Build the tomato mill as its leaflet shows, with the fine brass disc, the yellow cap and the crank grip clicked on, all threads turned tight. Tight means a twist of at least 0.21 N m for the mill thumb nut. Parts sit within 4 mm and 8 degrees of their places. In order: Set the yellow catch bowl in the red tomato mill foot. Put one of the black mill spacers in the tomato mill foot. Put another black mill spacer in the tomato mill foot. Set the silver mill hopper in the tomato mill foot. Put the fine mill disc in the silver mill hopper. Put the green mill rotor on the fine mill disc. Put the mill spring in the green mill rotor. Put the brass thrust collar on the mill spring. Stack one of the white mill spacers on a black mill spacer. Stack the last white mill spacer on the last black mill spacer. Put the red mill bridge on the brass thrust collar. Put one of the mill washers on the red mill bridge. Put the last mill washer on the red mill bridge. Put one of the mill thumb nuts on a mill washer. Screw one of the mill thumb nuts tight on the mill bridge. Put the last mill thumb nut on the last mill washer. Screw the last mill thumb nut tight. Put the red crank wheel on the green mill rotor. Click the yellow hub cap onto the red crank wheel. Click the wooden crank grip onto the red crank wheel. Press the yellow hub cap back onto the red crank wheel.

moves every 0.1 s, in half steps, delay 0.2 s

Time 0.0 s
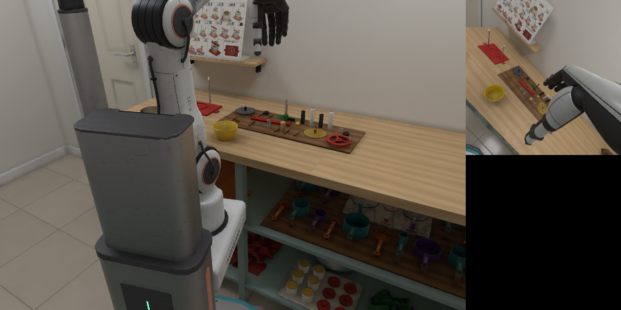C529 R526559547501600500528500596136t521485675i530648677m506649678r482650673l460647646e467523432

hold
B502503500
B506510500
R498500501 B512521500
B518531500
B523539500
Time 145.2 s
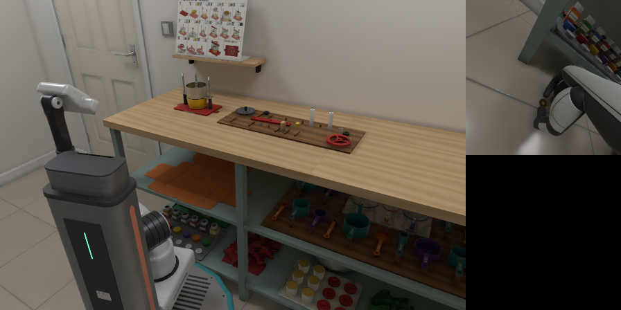C529 R355874607502600501563498577015t524541655i525593656m509562606r486557594l470556584e356712557

hold
R502496499t500505500i500496500
R504494498
Ri500496500
Rt500502500i500495500
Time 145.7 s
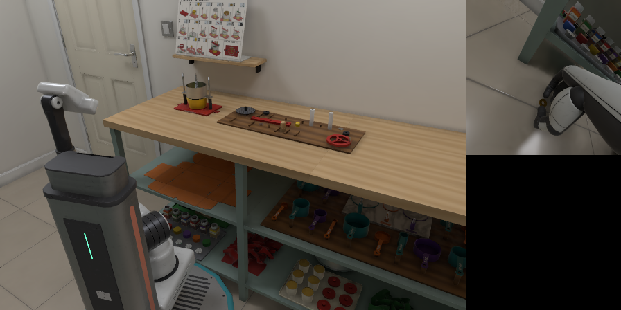C529 R355874607502600501563498577012t524543655i525591656m509562605r486557594l470556584e356712557

hold
Rt500502500i500495500
Rt500502500i501495500
Rt500503500i501495500
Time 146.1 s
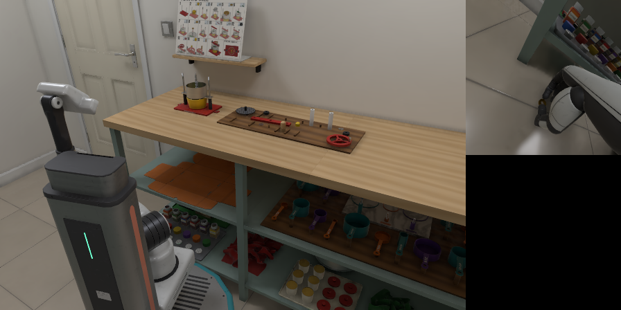C529 R355874607502600501563498577006t524546654i525587657m509562605r486557594l470556584e356712557

Rt500499500i500499500
Rt501501498i500498498m500500499r500500499l500500499
Rt501504497i500496497m500500496r500500496l501500496
Rt501506497i501495497m500499495
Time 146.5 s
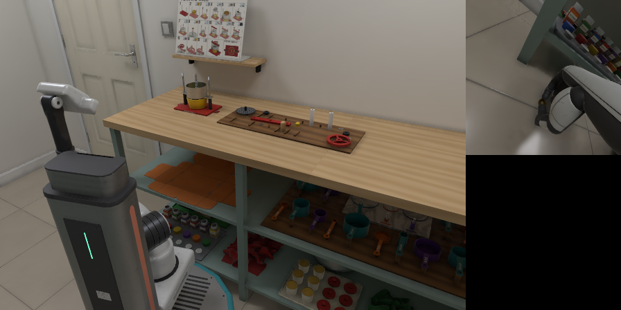C529 R355874607502600501563498577005t524547655i525584657m509562605r486557594l470556584e356712557

Rm500500495r500500496l501501496
Ri501494498m500500495r500500496l501501496
Rm500500495r500500496
Rm500500496r500501496l500501497
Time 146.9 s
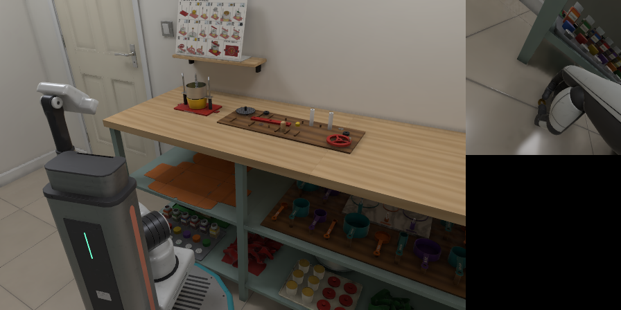C529 R355874607502600501563498577005t525547654i526584656m509561600r486557589l470556580e356712557

Rm500500496r500501496l500501497
Rm500500496r500501496l500501497
Rm500500496r500501496l500501497
hold
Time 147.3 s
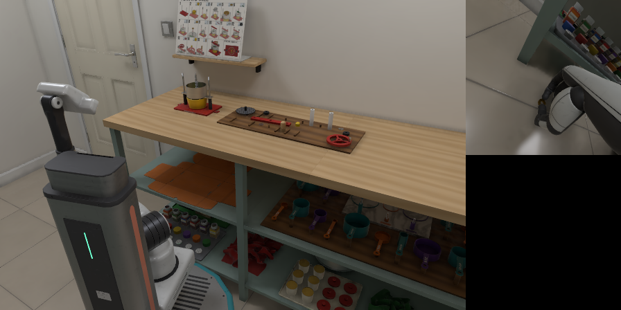C529 R355874607502600501563498577005t525547654i525584657m509561594r486557584l470558576e356712557

Rm500502498r499502498l500501498
R499498498
R499494498
R500488500m500501499r500502499
R501482502
